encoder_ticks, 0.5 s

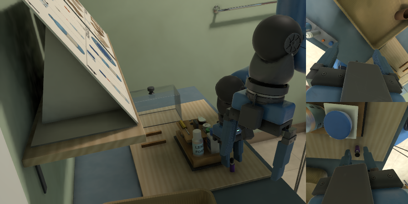R joints -11 1 91 0 -92 107, 438 -143 852, 0 0 -100, -100 9 0, 35. L joints -14 28 90 0 -106 26, 612 85 1054, 20 -5 -98, 20 -98 9, 94. Torso joints 796. Base. Camera 990 422 1412, -44 -80 -41, -84 53 -12
1919,2063,3085,2050,999,3262,35,1891,2369,3067,2049,844,2342,94,796,0,0,2048

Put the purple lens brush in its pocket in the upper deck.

1919,2064,3060,2050,1024,3265,35,1891,2369,3067,2049,844,2342,94,796,0,0,2048
